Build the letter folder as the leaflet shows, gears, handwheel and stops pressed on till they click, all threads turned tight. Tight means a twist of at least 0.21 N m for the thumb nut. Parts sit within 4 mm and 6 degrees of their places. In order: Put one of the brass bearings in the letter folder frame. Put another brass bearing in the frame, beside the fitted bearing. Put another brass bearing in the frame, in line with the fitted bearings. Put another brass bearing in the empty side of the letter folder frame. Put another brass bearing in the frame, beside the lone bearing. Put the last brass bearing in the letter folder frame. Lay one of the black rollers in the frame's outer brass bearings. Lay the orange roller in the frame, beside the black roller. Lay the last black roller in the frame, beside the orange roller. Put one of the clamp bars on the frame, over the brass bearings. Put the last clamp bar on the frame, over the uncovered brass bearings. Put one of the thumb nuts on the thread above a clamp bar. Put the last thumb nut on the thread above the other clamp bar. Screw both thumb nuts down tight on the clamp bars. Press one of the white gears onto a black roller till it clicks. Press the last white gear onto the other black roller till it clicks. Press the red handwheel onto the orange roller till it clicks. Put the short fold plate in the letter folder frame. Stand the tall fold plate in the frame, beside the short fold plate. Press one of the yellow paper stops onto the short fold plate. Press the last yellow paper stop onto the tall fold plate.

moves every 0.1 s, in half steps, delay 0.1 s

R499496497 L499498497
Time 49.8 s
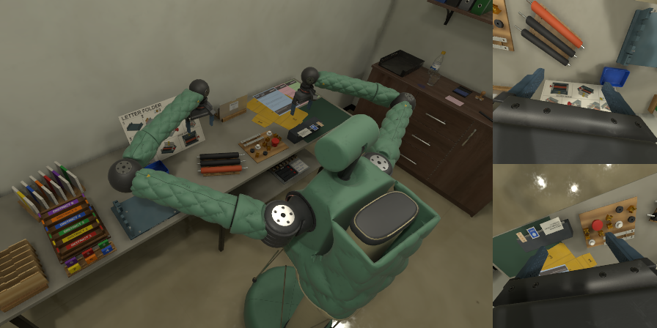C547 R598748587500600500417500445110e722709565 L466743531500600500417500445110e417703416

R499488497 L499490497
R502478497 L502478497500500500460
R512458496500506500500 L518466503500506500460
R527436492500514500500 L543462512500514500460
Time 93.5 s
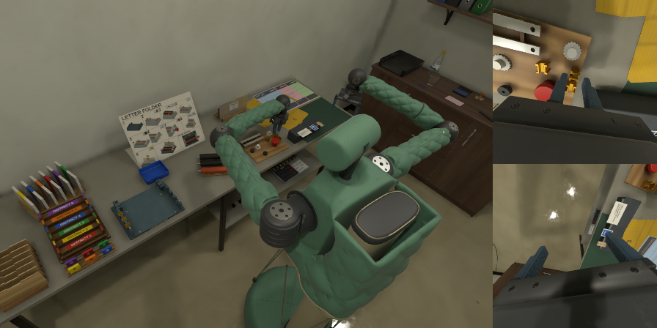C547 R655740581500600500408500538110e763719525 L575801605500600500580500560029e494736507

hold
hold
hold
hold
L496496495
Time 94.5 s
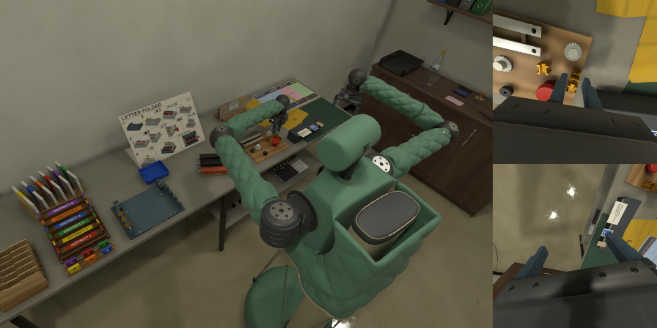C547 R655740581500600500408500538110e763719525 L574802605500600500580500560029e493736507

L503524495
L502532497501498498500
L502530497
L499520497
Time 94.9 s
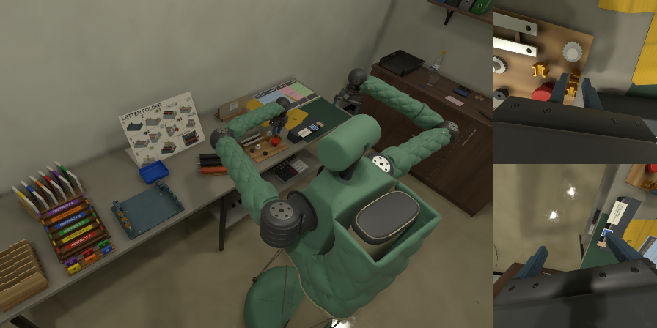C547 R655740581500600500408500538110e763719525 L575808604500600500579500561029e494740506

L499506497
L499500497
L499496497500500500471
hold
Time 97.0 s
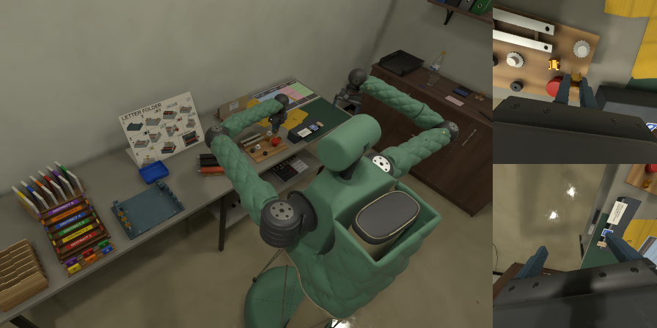C547 R655740581500600500408500538110e763719525 L569794597500600501579499561018e481732501

L418476414
L418488412
L420490411
L420490411
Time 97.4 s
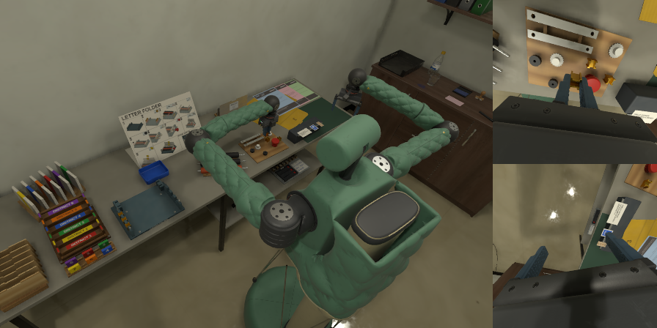C547 R655740581500600500408500538110e763719525 L552790580500600501579499561018e461731487

L419490413497498501500
L418490412
L418492412
L419492413
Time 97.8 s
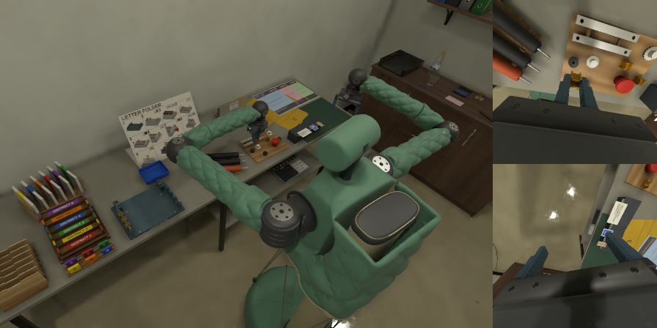C547 R655740581500600500408500538110e763719524 L533788560500600500579500562018e444730470

L419490413e435496414
L419490413500498500500e439490412
L418490412
L421490414
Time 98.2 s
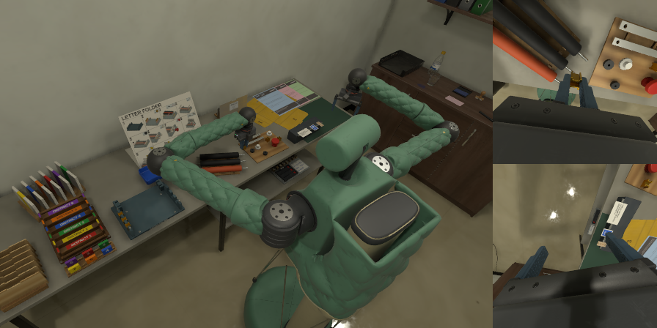C547 R655740581500600500408500538110e763719524 L519787545500600501578499562018e430728450

L418488412
L419490413
L420490415
L418488414e465492393
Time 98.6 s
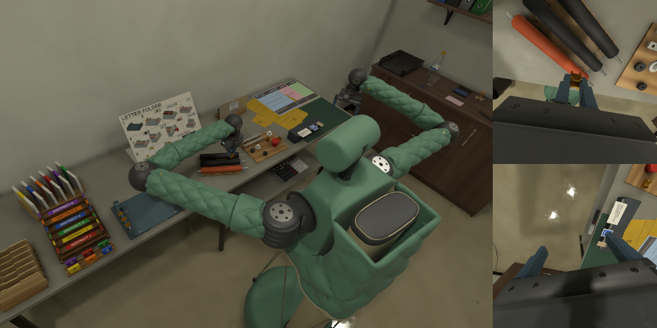C547 R655740581500600500408500538110e763719524 L502785528500600500578500562018e420727427

L421488414e468486391
L421488414500498500500
L420490415
L418488414
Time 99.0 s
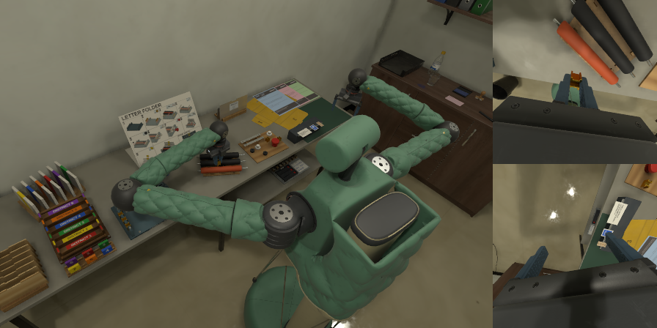C547 R655740581500600500408500538110e763719524 L485783510500600501578499563018e414725402

L421490414e490492384
L421490414e496486386
L420490415
L421490414498498499500
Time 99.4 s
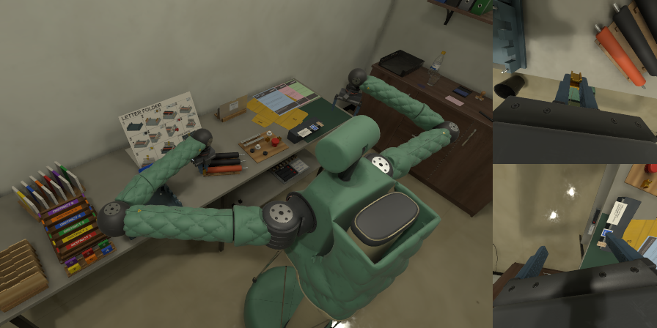C547 R655740581500600500408500538110e763719524 L469781493500600501578499563018e413723376

L421494414
L420502415
L425516419
L437540432
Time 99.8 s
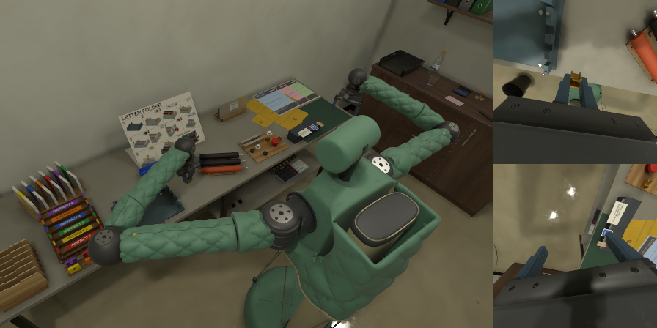C547 R655740581500600500408500538110e763719524 L452781476501600500577499564018e416723352

L451560447e515504447
L473556472
L489538488
L499518497
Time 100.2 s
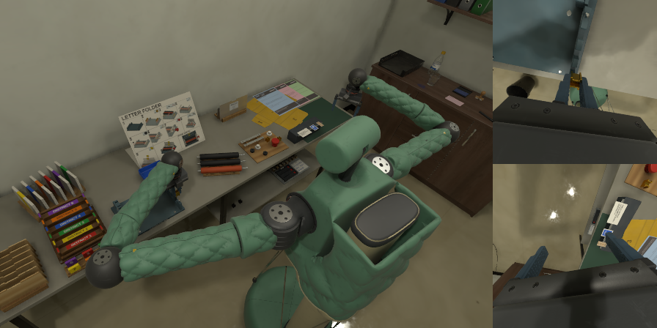C547 R655740580500600500408500539110e763719524 L444792467501600500577499564018e419724344

hold
L501498498
hold
hold
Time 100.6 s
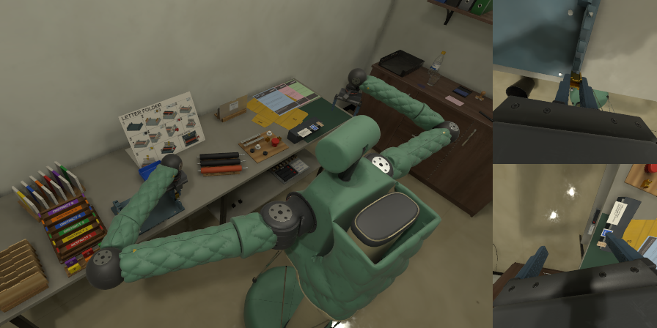C547 R655740581500600500408500538110e763719524 L444794466501600500577500564018e419724343

hold
hold
L502498501
hold
L501498498
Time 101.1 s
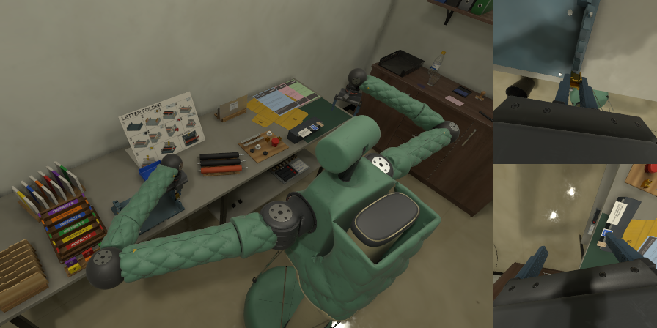C547 R655740581500600500408500538110e763719524 L444794467501600500577500564018e419724344

hold
hold
L498504496501500503500
L496510495
L498518496
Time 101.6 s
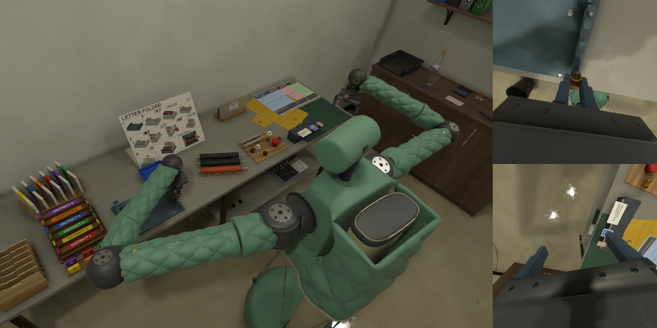C547 R655740581500600500408500538110e763719524 L443796466500600500577500564018e419724344

L499522497
L501526498
L499528497
L499522497
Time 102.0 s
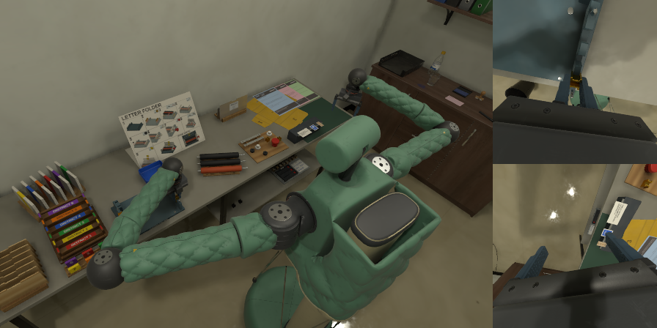C547 R655740581500600500408500538110e763719524 L443801467500600500577500564018e419726344

L499514497
L499506497
hold
hold
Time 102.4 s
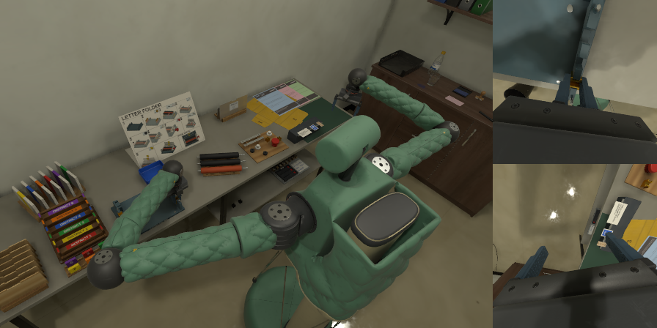C547 R655740581500600500408500538110e763719524 L443803467500600500577500564018e419726344

L499498497500500500511
hold
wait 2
L501496498
L501484498
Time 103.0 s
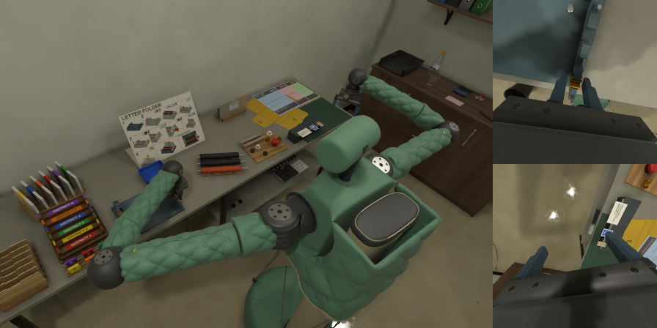C547 R655740581500600500408500538110e763719524 L443803466500600500577500564029e419726344

L503468499
L508440506500502500500
L519420515500506500500
L542420538500514500500e484484552
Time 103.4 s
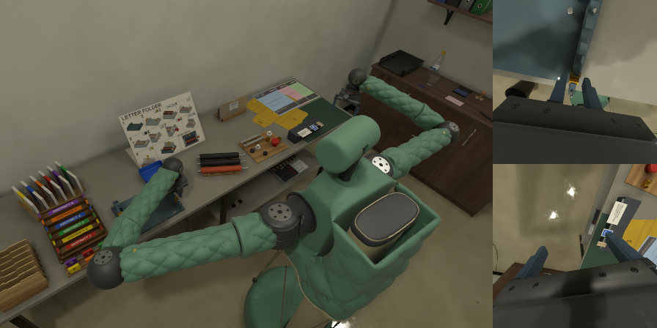C547 R655740581500600500408500538110e763719524 L444795467500600500578500563029e418724345

L562438558500520500500e478490585
L577462575500526500500e474494611
Re494500508 L584484580500528500500
L585496581500530500500
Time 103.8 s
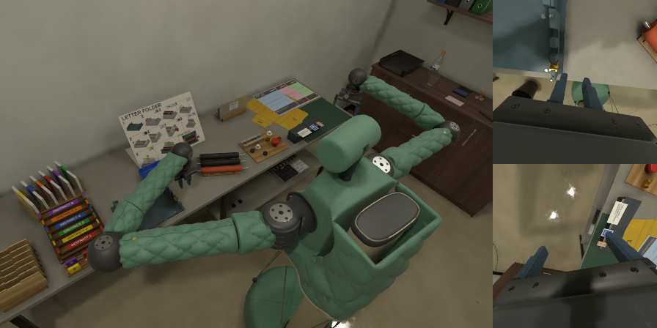C547 R655741581500600500408500538110e763719525 L457784480499600500586500550029e414722365

L585496578500528500500
L584502575500528500500
L585500578501528498500
L583500577501528498500
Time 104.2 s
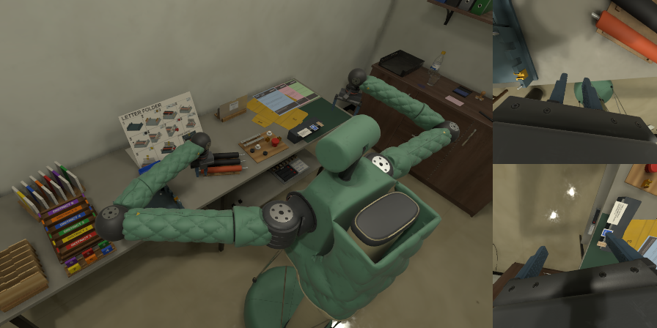C547 R655740581500600500408500538110e763718524 L475784497499600500595501532029e413724390

L586500579501530498500
L582500578502528501500
L584500580502528501500e527502630
L585500578500530500500
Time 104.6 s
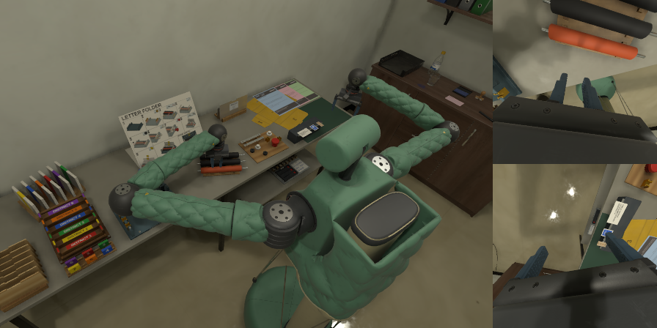C547 R655741581500600500408500538110e763719524 L495785516499600500600501509029e417726417

L583498577501530498500
L586498579501530498500
L585500578503528499500
L583500577502528501500e557502617
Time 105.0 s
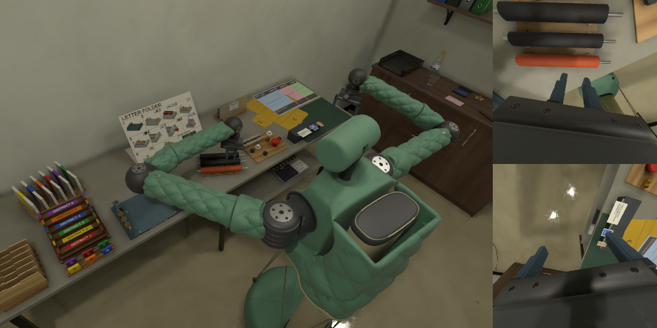C547 R655741581500600500408500538110e763719524 L512785533500600500599500488029e425727441

L584500580500528500500e563500616
L584498580500528500500
L583500577501528498500
L585498578503530499500
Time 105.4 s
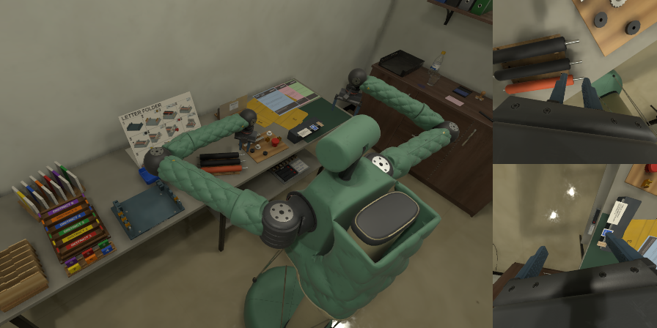C547 R655741581500600500408500538110e763719524 L528786547499600499596501471029e438727463

L585500578503530499500
L581498576502528501500
L583498577500528500500
L584498580501528498500
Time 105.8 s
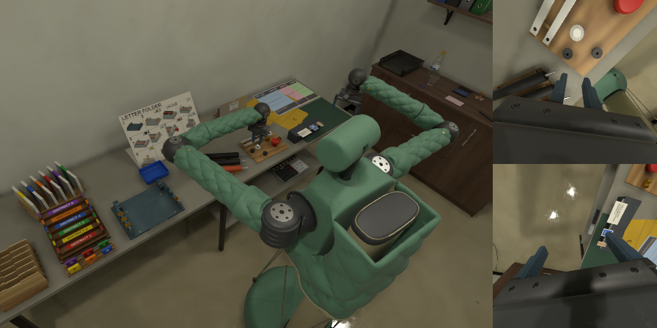C547 R655740581500600500408500538110e763719524 L545786564499600500587501451029e454727481

L582500578501528498500
L583500577503528499500
L585502578502530501500
L581512576502528501500
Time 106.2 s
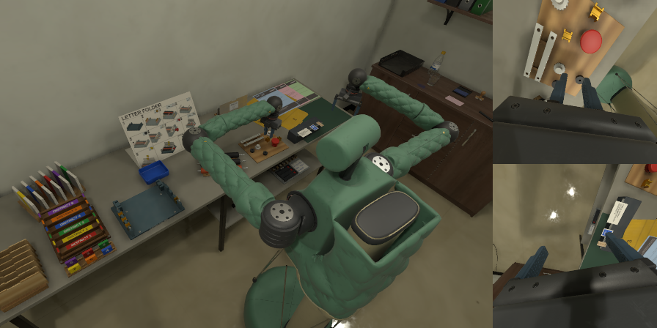C547 R655741581500600500408500538110e763719525 L563787581499600500576500435029e473727496

L578526573501526498500
L564548562501522498500
L544562542503516499500
L522556520
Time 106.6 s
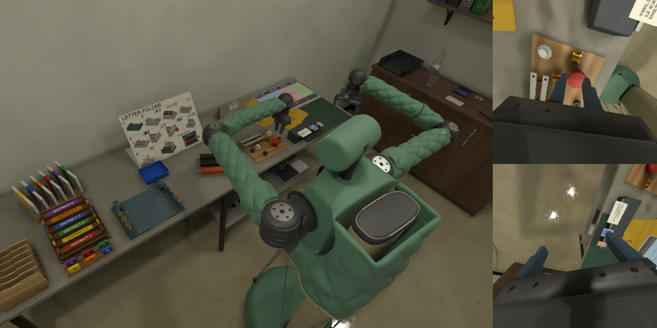C547 R655741581500600500408500538110e763719525 L578794595500600499563500422029e490732506

L508540506503504499500
L500516500
L499504497
hold
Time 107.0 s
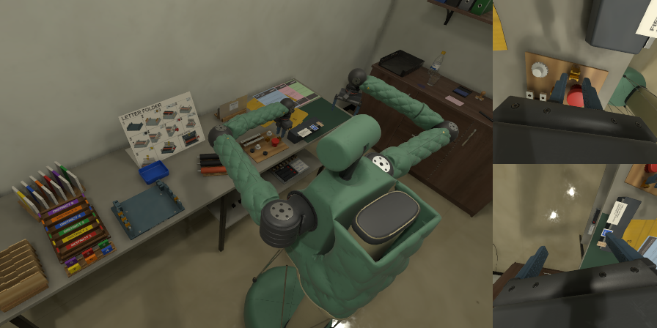C547 R655740581500600500408500538110e763719525 L580802597500600500561501420029e492735506

L499498497
hold
hold
L498496496
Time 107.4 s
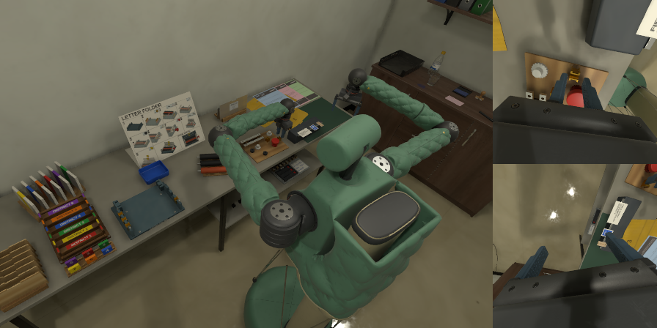C547 R655741581500600500408500538110e763719525 L580802597500600501561501420029e492735506

hold
L498496496
hold
hold
hold
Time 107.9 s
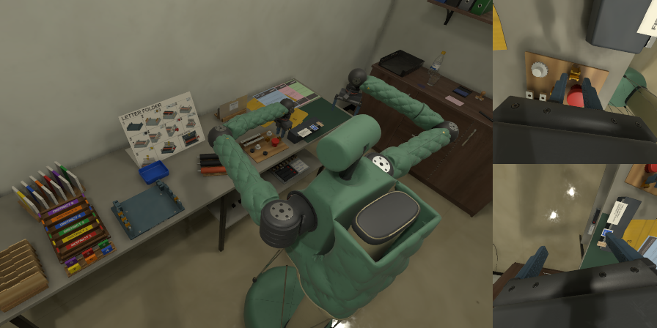C547 R655740581500600500408500538110e763719525 L580802597500600501561501421029e492735506

L499504497
L499512497498500499500
L499522497
L498528499
L499528497
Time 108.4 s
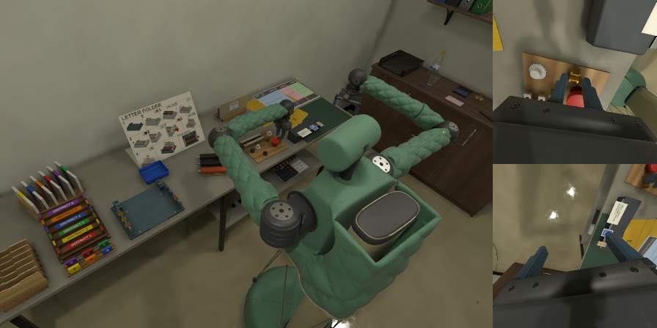C547 R655740581500600500408500538110e763719525 L580807597500600500561500420029e492738506

L499518497
hold
L499498497
L499496497500500500471
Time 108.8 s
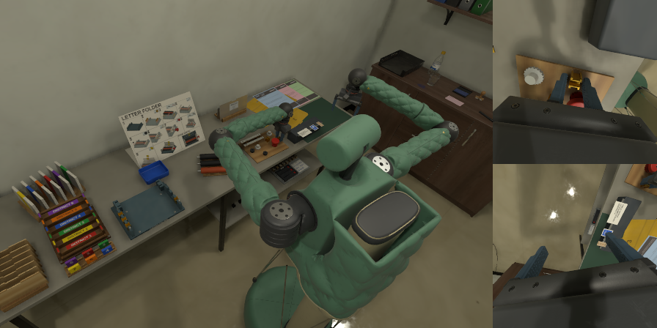C547 R655740581500600500408500538110e763719525 L580809597500600500561500420029e492739506

hold
hold
hold
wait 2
L499484497
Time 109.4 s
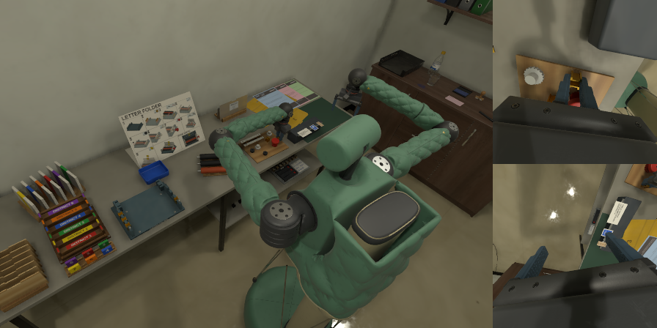C547 R655740581500600500408500538110e763719525 L580809597500600499561500421018e493739506

L498466496500502500500
L491436489500504500500
L479416478500506500500
L457412460500512500500
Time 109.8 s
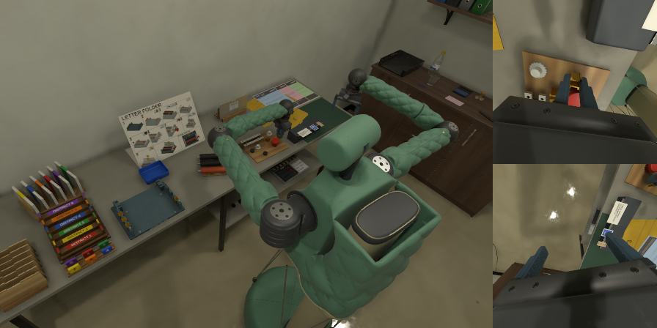C547 R655741581500600499408500538110e763719525 L578799596500600500559500419018e489733505

L437424444500520500500
L423446432500524500500
L413462425500526500500
L412480420498526499500
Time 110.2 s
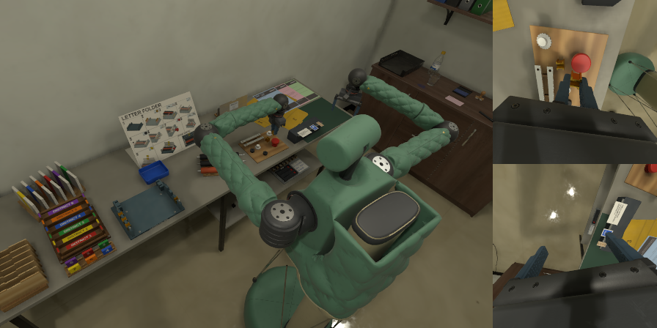C547 R655740581500600500408500538110e763719525 L563787583500600501545501411018e471726495

L410488419498526499500
L412492420497528501500
L409492420499528502500
L410492419500528500500
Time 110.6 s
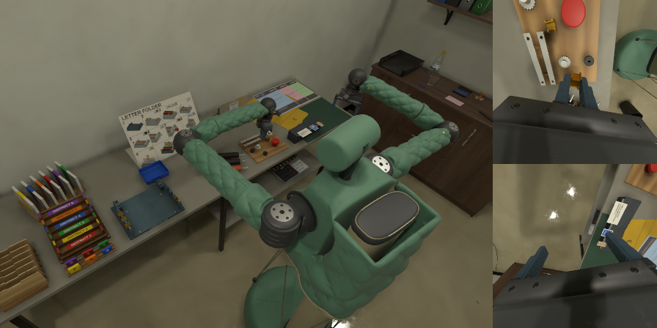C547 R655740581500600500408500538110e763719524 L543785565500600500525500403018e453725480

L409492418498528499500
L412492420497526501500
L411494421499526502500e438492418
L411492421500528500500e439494412
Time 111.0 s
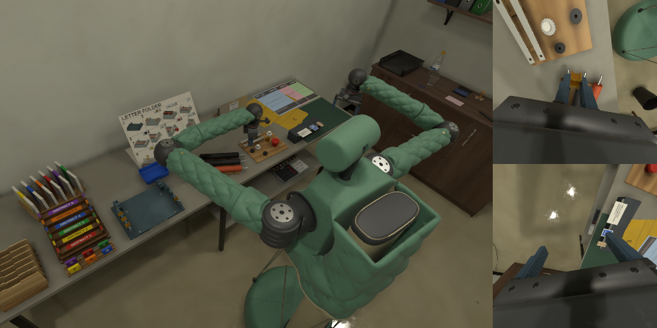C547 R655740581500600500408500538110e763719524 L524784549500600500506500400018e437724462

L412492420498528499500e443494410
L410494419498528499500
L411494421500526500500
L413490423500526500500
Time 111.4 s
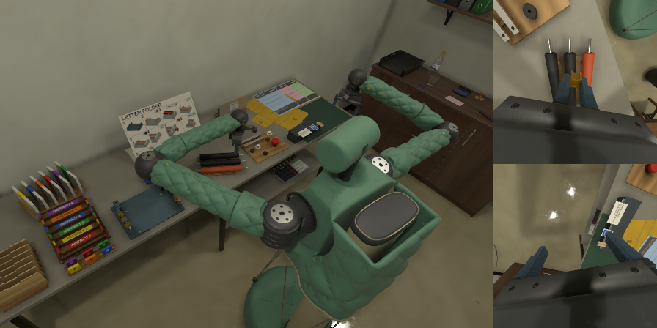C547 R655740581500600500408500538110e763720525 L508783535500600500488500401018e425722440

L412492420499526502500
L410492419499528502500e463490395
L412492420500528500500
L411492421500528500500
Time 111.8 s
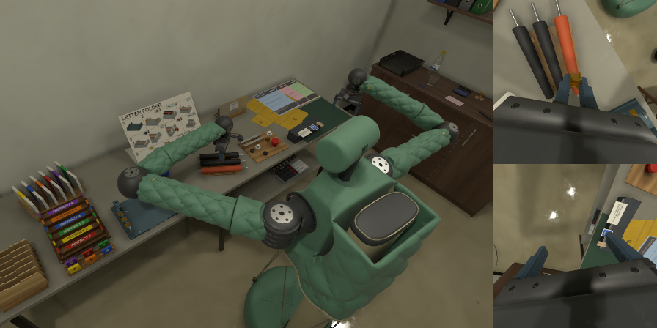C547 R655740581500600500408500538110e763719524 L490782519500600500469500405018e416721416

L411492421500526500500
L413492423500526500500e484494389
L412492420498526499500
L412492420499528502500
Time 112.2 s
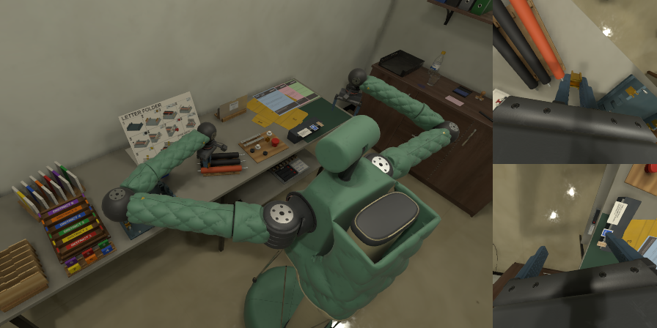C547 R655740581500600500408500538110e763718524 L470780501500600500450500414018e413720391

L414496421499526502500
L409492420500526500500
L411494421500528500500
L411504421500528500500e512498401
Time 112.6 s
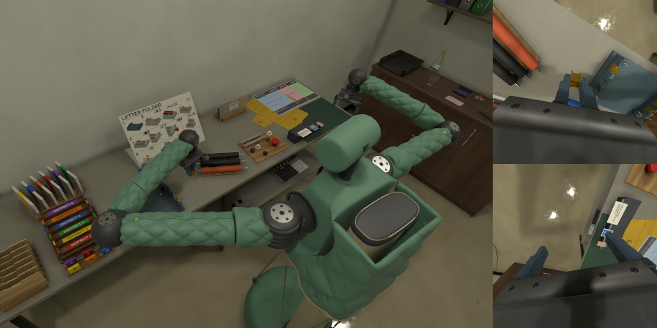C547 R655740581500600500408500538110e763718524 L453780487500600500435500424018e414720367

L417520426500526500500e515502411
L431542438500520500500e513506431
L448560452499516502500
L472556473
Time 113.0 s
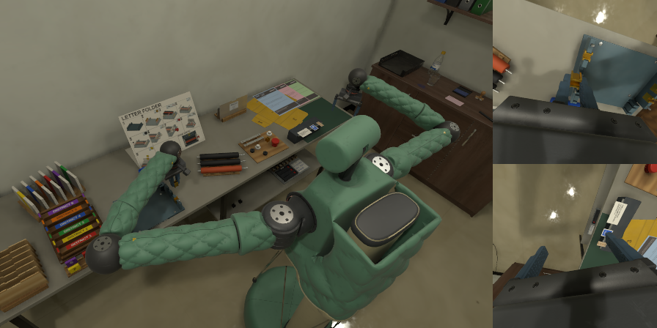C547 R655740580500600500408500539110e763719524 L439788475500600500424500435018e417721351

L489540488500504500500
L498518496
hold
hold
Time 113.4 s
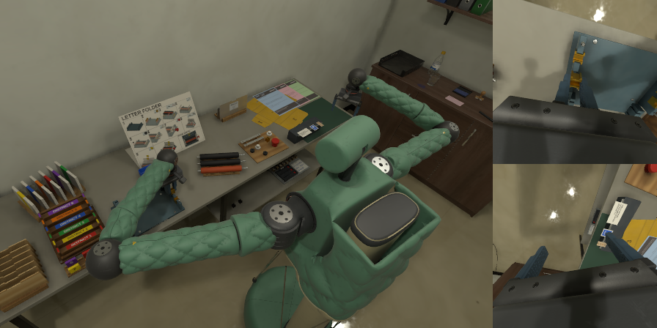C547 R655740581500600500408500538110e763719524 L437794473500600500423500436018e417722350

hold
hold
hold
L500498500
L503498499
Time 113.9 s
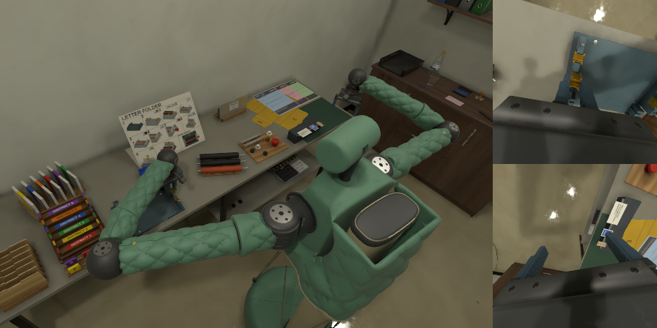C547 R655740581500600500408500538110e763719524 L437794473500600500423500436018e417722350

L503498499
L501498498
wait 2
L498504499
L498510499
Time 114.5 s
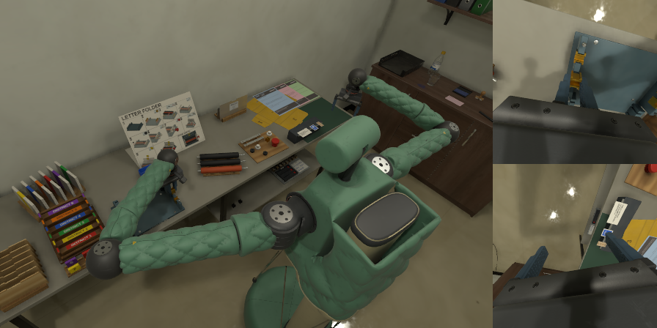C547 R655740581500600500408500538110e763719524 L438794474500600500423500436018e417722350

L498518499
L499522497502500501500
L499526497
L499526497
